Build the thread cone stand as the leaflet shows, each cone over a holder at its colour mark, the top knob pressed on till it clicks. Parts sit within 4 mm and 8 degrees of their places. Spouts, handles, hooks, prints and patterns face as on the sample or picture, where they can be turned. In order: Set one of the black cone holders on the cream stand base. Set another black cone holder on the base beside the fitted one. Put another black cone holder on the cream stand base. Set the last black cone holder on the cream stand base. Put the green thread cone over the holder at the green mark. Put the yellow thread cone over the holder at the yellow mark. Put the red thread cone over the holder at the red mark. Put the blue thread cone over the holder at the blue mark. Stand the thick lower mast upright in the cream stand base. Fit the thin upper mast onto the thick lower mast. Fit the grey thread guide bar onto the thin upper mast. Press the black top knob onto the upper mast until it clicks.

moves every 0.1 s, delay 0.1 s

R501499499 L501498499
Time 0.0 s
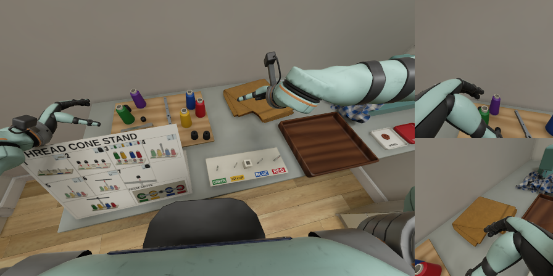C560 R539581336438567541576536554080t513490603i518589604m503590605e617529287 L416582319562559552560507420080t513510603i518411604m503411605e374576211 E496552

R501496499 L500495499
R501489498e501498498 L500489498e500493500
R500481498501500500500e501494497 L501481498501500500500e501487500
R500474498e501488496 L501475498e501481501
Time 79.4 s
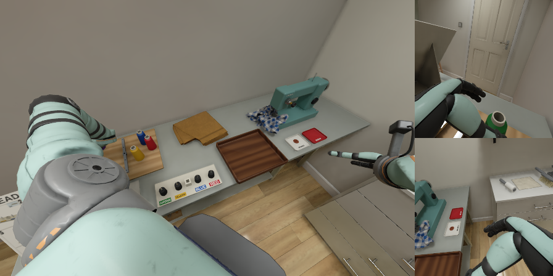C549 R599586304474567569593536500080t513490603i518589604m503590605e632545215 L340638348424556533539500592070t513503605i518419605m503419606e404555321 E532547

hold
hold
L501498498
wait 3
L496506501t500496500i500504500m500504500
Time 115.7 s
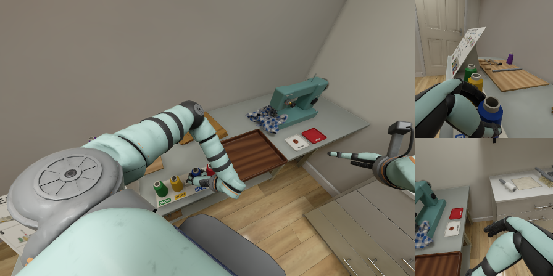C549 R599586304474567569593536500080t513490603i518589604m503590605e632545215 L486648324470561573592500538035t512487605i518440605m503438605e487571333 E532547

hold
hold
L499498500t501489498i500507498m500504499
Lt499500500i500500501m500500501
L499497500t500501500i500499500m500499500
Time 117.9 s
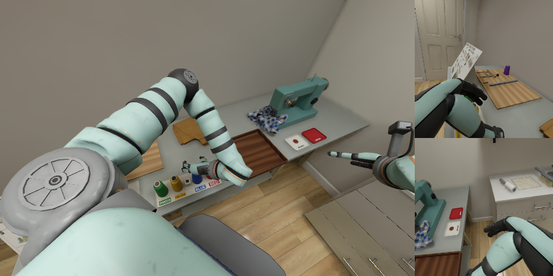C549 R599587304474567569593537500080t513490603i518589604m503590605e629545213 L486620323470562573593500538052t513493605i518428605m503428605e483548337 E532547

B472514487
B465518483
B459522480
B454525478
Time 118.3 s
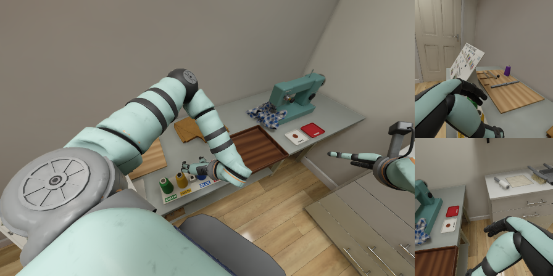C549 R598586304474567569593536500080t513490603i518589604m503590605e628545212 L486620323471562573593500538052t513493605i518428605m503428605e482548337 E532547

B449528475
B445530473
B442532472
B441533471
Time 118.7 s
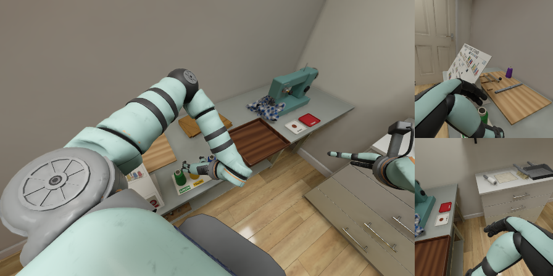C549 R599586304474567569593537500080t513490603i518589604m503590605e627545212 L486620323471562573593500538052t513493605i518428605m503428605e481548336 E532547

B440533471
B440532471
B441532472
B444531473
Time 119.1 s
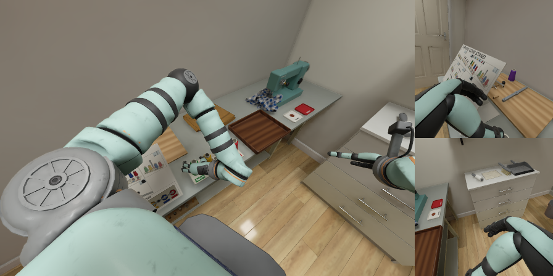C549 R599586305474567569593536500080t513490603i518589604m503590605e629545212 L487620324471562573593500538052t513493605i518428605m503428605e483548337 E532547

B448528474
B452526476
B458523480
B464519483
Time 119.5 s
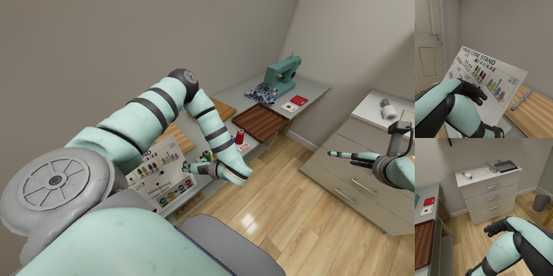C549 R600586305474567569593536500080t513490603i518589604m503590605e630545214 L487620324471562573593500538052t513493605i518428605m503428605e484548338 E532547

B471515486
B478511489
B486507493
hold
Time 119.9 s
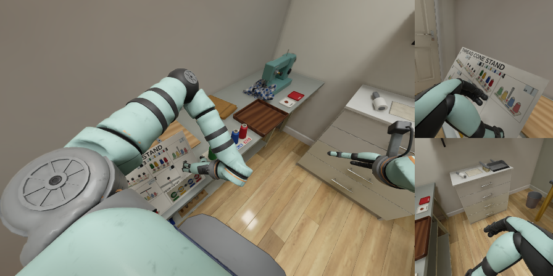C549 R600586305474567569593536500080t513490603i518589604m503590605e633545216 L487620324471562573593499537052t513493605i518428605m503428605e486548339 E532547

hold
hold
hold
hold
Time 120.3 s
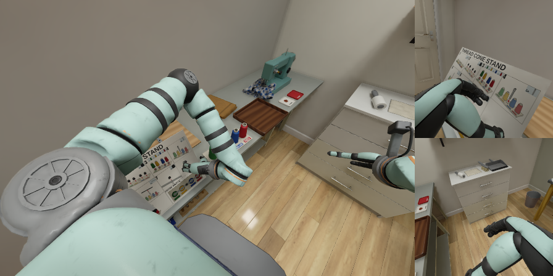C549 R599587304474567569593537500080t513490603i518589604m503590605e631545215 L486620324470562573593500538052t513493605i518428605m503428605e484548338 E532547

hold
hold
hold
hold
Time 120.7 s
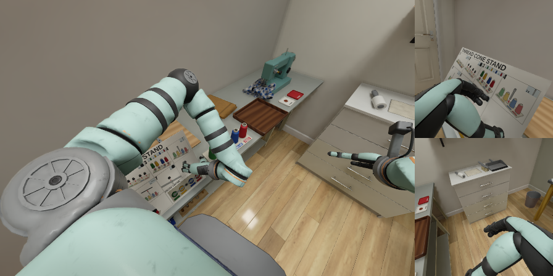C549 R599586304474567569593536500080t513490603i518589604m503590605e632545216 L487620324471562573593500538052t513493605i518428605m503428605e485548338 E532547

L499490501501494497500t500498500i500502500m500502500
L497480501501488494500t500495500i500505500m500505500
L493472503501482491500
L488468506501476489500t500498500i500502500m500501500
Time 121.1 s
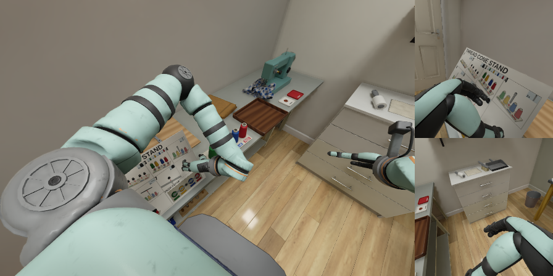C549 R599586304474567569593537500080t513490603i518589604m503590605e631545215 L485612324464564568585492552045t513490605i518432605m503432605e475543341 E532547

L482468510500473489500t500492499i500506499m500503499
L478470513499472489500t500499500i500501500m500501500
L474473516498472488500t500493499i500505499m500504499
L471477518497472489500t500502500i500498500m500499500
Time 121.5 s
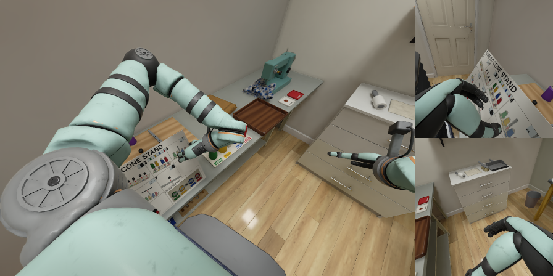C549 R599586304474567569593536500080t513490603i518589604m503590605e632545215 L476600329452573549554480582039t513486604i518435605m503434605e449535341 E532547

L468481520496472490500m500499500
L465484521494472490500i500497501
L462489523492472491500
L460494525491473492500
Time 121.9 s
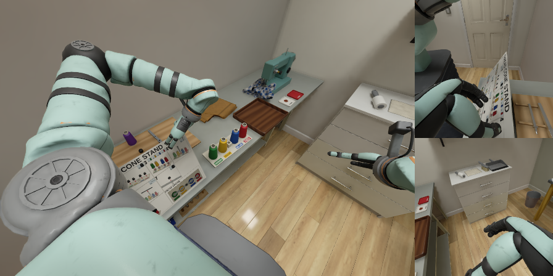C549 R599586304474567569593536500080t513490603i518589604m503590605e632545215 L461594338449584519511484598041t513487604i518433605m503433605e424531333 E532547

L457501528490473494500
L455508530489474495500
L454519530489475496500
L455528529491477498500
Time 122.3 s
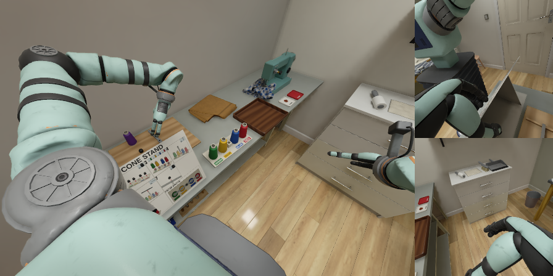C549 R599586304474567569593536500080t513490603i518589604m503590605e632545215 L445597349455589488474500597042t513487604i518433606m503433605e415534328 E532547

L459537525495479498500
L464544520500482497500
L469550514506485495500
L473553509511486492500
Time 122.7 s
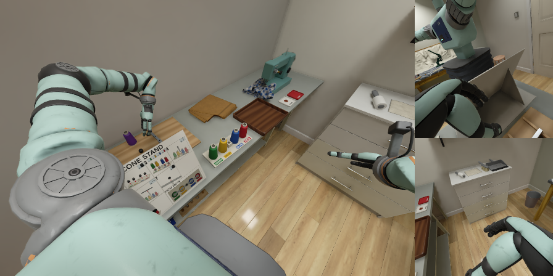C549 R599586304474567569593536500080t513490603i518589604m503590605e632545215 L426617359469591471443507582042t513488604i518433606m503433605e416545330 E532547

L474555504515488488500
L475555500519490485500
L476553497519491485500
L478549495517493486500
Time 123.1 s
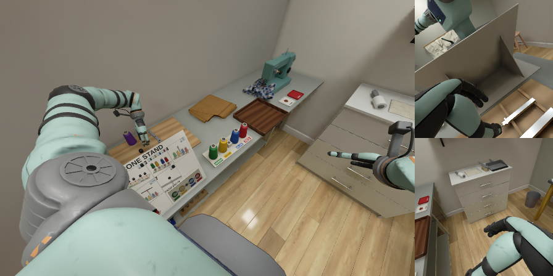C549 R599586304474567569593536500080t513490603i518589604m503590605e632545215 L416638361490599488432502573042t513488604i518433606m503433605e409557326 E532547

L484539495511497492500
L490528496
L496515498
L500504498500500500500
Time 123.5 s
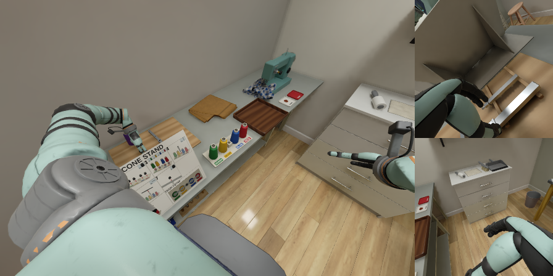C549 R600586305474567569593536500080t513490603i518589604m503590605e632545215 L410654361500600500429500570042t513488604i518433606m503433605e409566324 E532547

hold
hold
hold
hold
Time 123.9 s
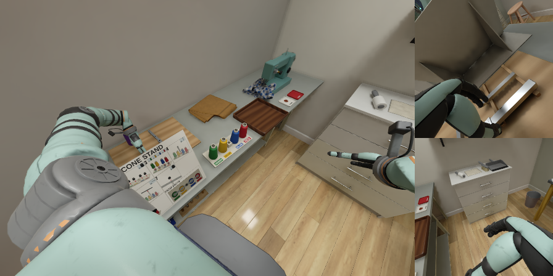C549 R599586304474567569593536500080t513490603i518589604m503590605e632545215 L410654361500600500428500570042t513488604i518433606m503433605e409567324 E532547

hold
hold
hold
L502498498
hold
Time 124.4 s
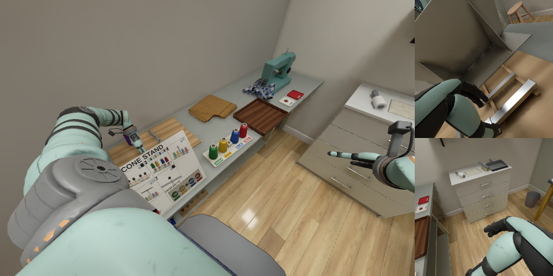C549 R599586304474567569593536500080t513490603i518589604m503590605e632545215 L410654361500600500428500570042t513488604i518433606m503433605e409566324 E532547

hold
L501498499
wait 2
L501508499t500495500i500505500m500505500
L501517499501501500500
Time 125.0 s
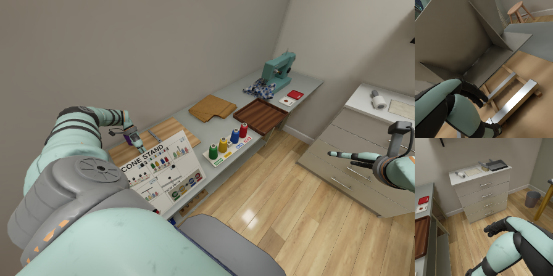C549 R599586305474567569593536500080t513490603i518589604m503590605e632545215 L411656361500600500429500570040t513487604i518434606m503434605e410568324 E532547

L501517499t500495500i500505500
L501513499t500496500i500506500m500505500
L501507499t500496500i500506500m500505500
Li500506500
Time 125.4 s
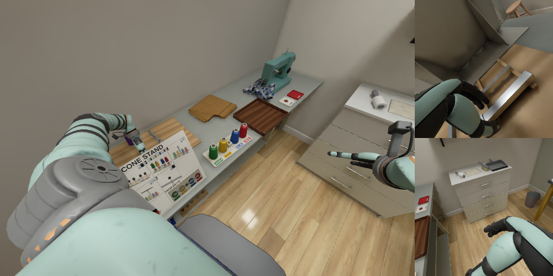C549 R599586304474567569593536500080t513490603i518589604m503590605e632545215 L411662361500600500429500570030t513482604i518440606m503440605e414575325 E532547

Lt500496500i500506500m500505500
Lt500496500i500506500m500505500
Li500506500
Lt500496500i500506500m500505500
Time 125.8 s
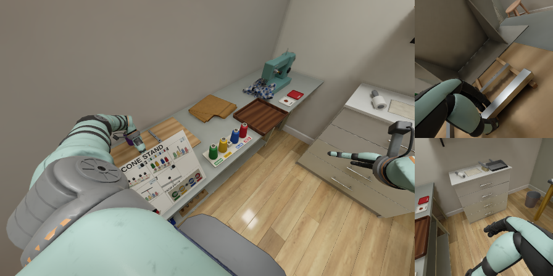C549 R599586304474567569593536500080t513490603i518589604m503590605e632545215 L411663361500600500429500570018t513477604i518448606m503446605e414575325 E532547

Lt500496500i500506499m500505500
Lt500496500i500507499m500505500
Lt500501500i500502499m500505500
Lm500505500
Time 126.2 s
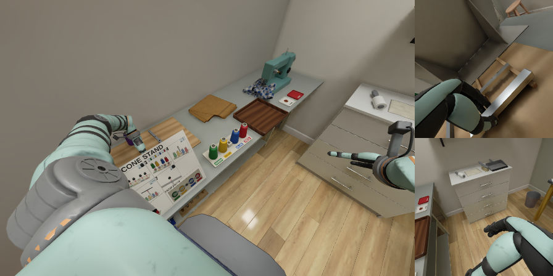C549 R599586304474567569593536500080t513490603i518589604m503590605e632545215 L411662361500600500429500570012t513476605i518452606m503451605e414575325 E532547

Lt500498500i500502500m500501500
Lt500490498i499505499
Lt501484495i499509497m501501498
Lt501481494i499512495m501504497
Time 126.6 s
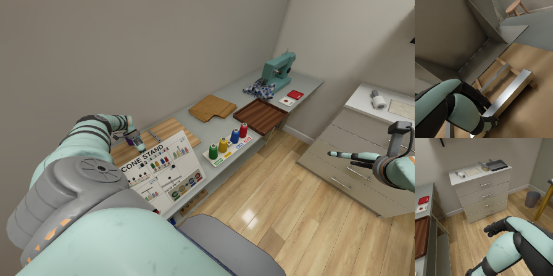C549 R599586304474567569593536500080t513490603i518589604m503590605e632545215 L411662361500600500429500570011t513476605i518453606m503452606e414575325 E532547

Lm501505497
Lm500506498
L500496499i499512495
L500488500502499499500t502483495
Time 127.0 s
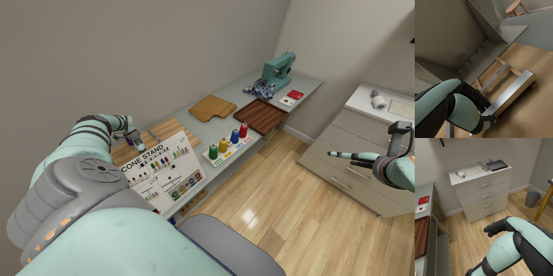C549 R599586304474567569593536500080t513490603i518589604m503590605e632545215 L411662361500600500429500570009t512474604i518453606m504452605e414575325 E532547

L502478502504497497500
L508472509510493492500
L514471517516489488500
L519472522519485486500
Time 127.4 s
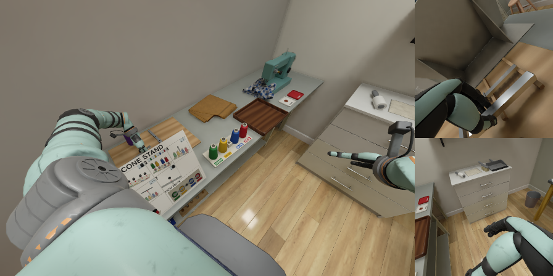C549 R599586304474567569593536500080t513490603i518589604m503590605e632545215 L414654365507599512424498565009t513474605i518453606m503452605e405563321 E532547

L522474525520482486500
L525476526519480485500
L527476526517479485500
L530474525515478486500
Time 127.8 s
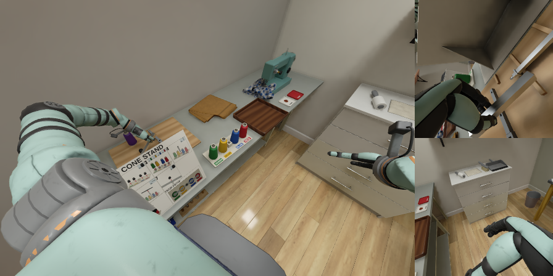C549 R600586305474567569593536500080t513490603i518589604m503590605e632545215 L426642379520587545407502537009t513474605i518453606m503452605e398556315 E532547

L533472524513476487500
L536469523510474488500e494487493
L539466522507472489500e496489496
L543464519503472492500
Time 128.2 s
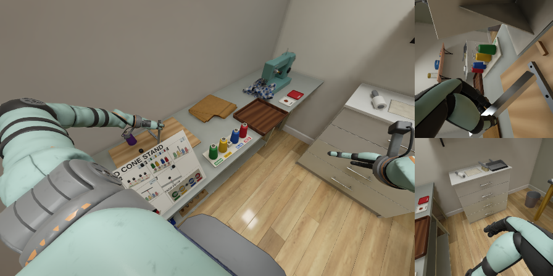C549 R600586305474567569593536500080t513490603i518589604m503590605e632545215 L439631389515576563401514506009t513474605i518453606m503452605e396550312 E532547

L545462516499473495500
L547462511494475499500t503483494
L548460508491476502500
L549459505491478506500
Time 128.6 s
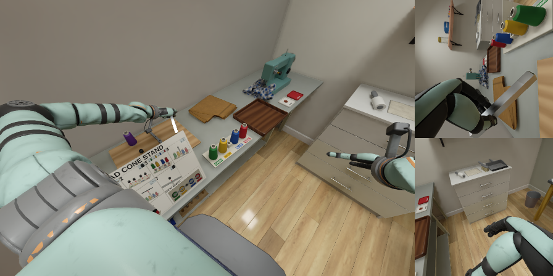C549 R600587305474567569593536500080t513490603i518589604m503590605e632546216 L458616396492579561407517467009t513474605i518453606m503452605e396558313 E532547

L550460502491480510500
L552463497492483513500
L553466493494487516500
L555470488497491519500
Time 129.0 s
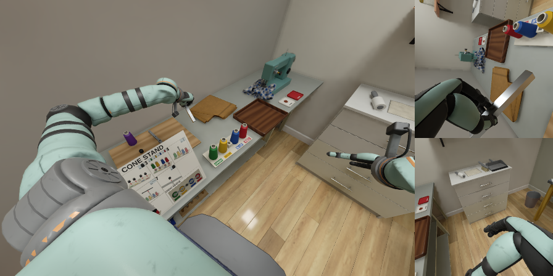C549 R600587305474567569593536500080t513490603i518589604m503590605e632546215 L479601396465583544419497441009t514474605i518453606m503453605e416565329 E532547

L556475484501494521500
L556482481506497521500
L557490478512500520500
L555503476518503519500
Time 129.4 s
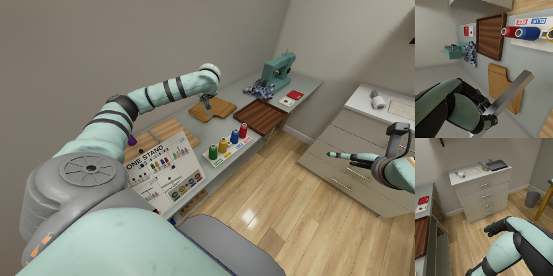C549 R599587304474567569593536500080t513490603i518589604m503590605e632545215 L506591388437562546429477434009t514474604i518453606m503453605e446567340 E532547

L552514476522505517500
L545525479524506514500
L538534482526507511500
L528539487527508508500
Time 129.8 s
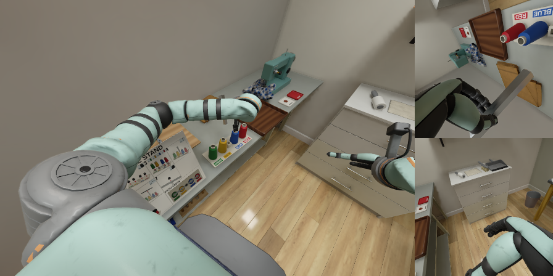C549 R599587304474567569593536500080t513490603i518589604m503590605e631545215 L527600380431527567428485432009t514474604i518453606m503453605e467577337 E532547

L518541491525508506500e523518489
L509536495518506504500
L502527498512505502500
L498514499
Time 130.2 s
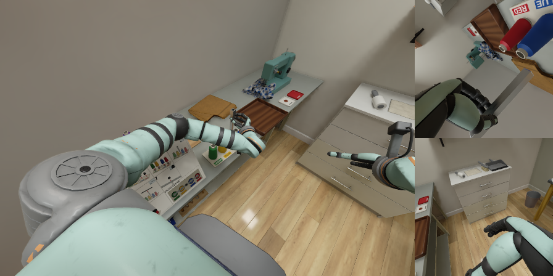C549 R599586304474567569593536500080t513490603i518589604m503590605e631545215 L533614377437500578422500437009t514474604i518453606m503453605e475584332 E532547

L497505500501501500500
hold
hold
L499498499
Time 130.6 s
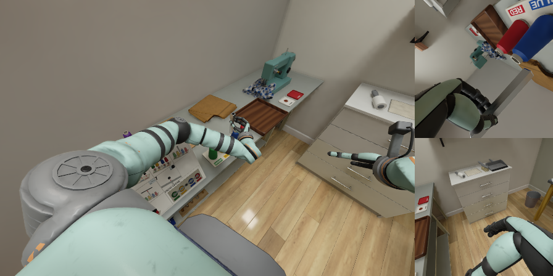C549 R599586304474567569593536500080t513490603i518589604m503590605e632545215 L533616378438499578422501438009t514474604i518453606m503453605e475585332 E532547

hold
Lt501483495i499508497
Lt500483494
hold
Lt499483494
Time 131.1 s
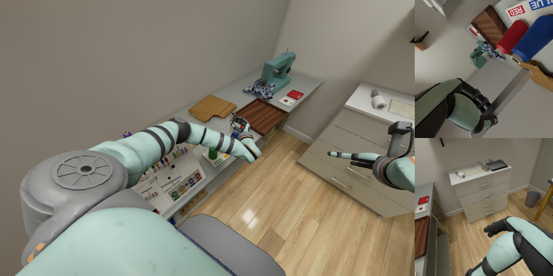C549 R599586304474567569593536500080t513490603i518589604m503590605e632545215 L533616378438500578422501438009t514474604i518452606m503452605e475585332 E532547

Lt499484494i499510496
Lt498484494i499509497
hold
hold
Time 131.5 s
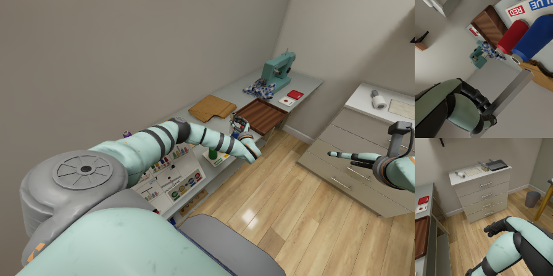C549 R599586304474567569593536500080t513490603i518589604m503590605e632545215 L533616378438500578422501438009t512473604i518452606m503452606e475585332 E532547

hold
hold
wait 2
L497499500
hold
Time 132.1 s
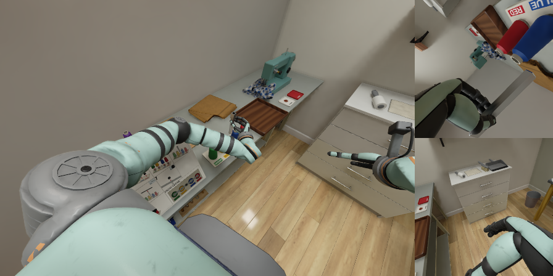C549 R599586304474567569593536500080t513490603i518589604m503590605e632545215 L533616378438500578422501438009t512473604i518452606m503451606e474585332 E532547

hold
hold
L498509499500503499500
L497520499500507498500
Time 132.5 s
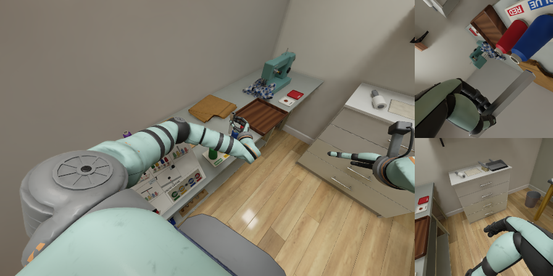C549 R599586304474567569593536500080t513490603i518589604m503590605e632545215 L532618378439500579421501439009t512473604i518452606m503451606e474585332 E532547

L497527500
L498530500500502499500e509509492
L499529499
L499523499
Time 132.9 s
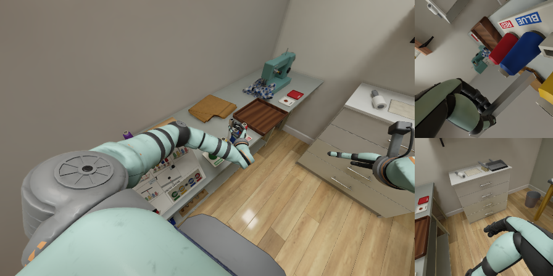C549 R599586304474567569593536500080t513490603i518589604m503590605e632545215 L532631378443501582418502443009t512473604i518452606m503451606e476589329 E532547

L499512499
L499503499
hold
hold
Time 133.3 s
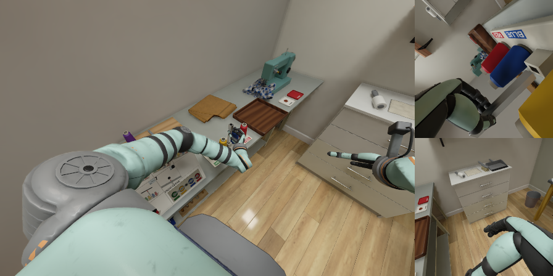C549 R599587304474567569593536500080t513490603i518589604m503590605e632545215 L532635378443501582418502443009t512473604i518452606m503451606e477591327 E532547

hold
hold
hold
L500499499
L500501499
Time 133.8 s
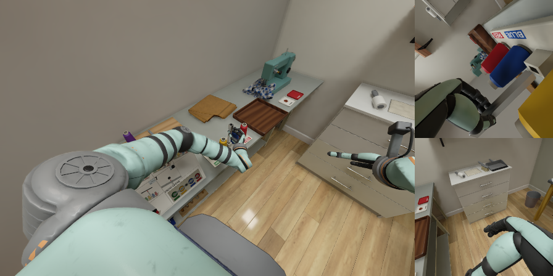C549 R599587304474567569593536500080t513490603i518589604m503590605e632545215 L532635378443501582418502443009t512473604i518452606m503451606e477591327 E532547

L500501499
L500501499
L500501499
L499500499
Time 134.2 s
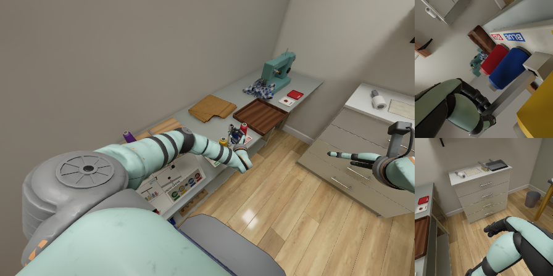C549 R599587304474567569593536500080t513490603i518589604m503590605e632545215 L533636378443501582418502443009t512473604i518452606m503451606e478592326 E532547

L499500499
L499500499
L499500499
L499501500
